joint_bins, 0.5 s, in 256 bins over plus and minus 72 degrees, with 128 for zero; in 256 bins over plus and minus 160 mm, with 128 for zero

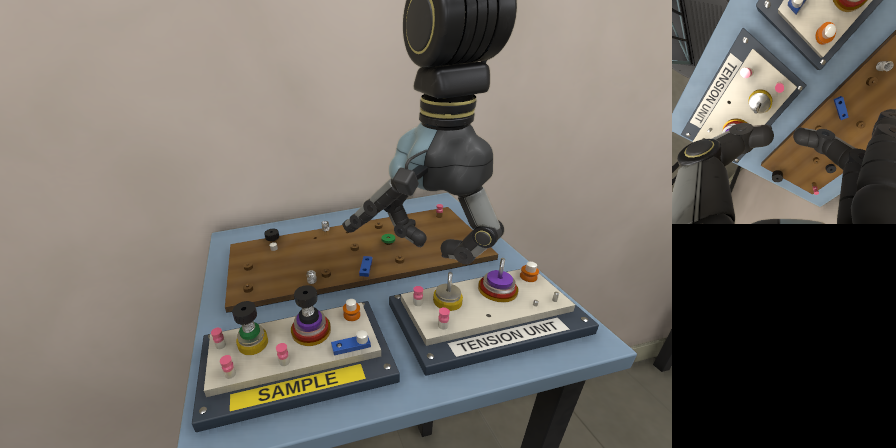R joints 16 21 -6 128 6 30 -31, 526 -177 89, 3 0 -100, 100 7 3, 23, tips 0 -25 157, 30 122 159, 0 22 159, -30 123 158. Torso joints 524. Base. Camera 306 201 382, 64 -59 -50, -71 -70 -8

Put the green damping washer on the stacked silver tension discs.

135 147 133 101 126 135 112 44 128 127 129 128 129 127 128 130 129 128 129 127 128 128 128 128
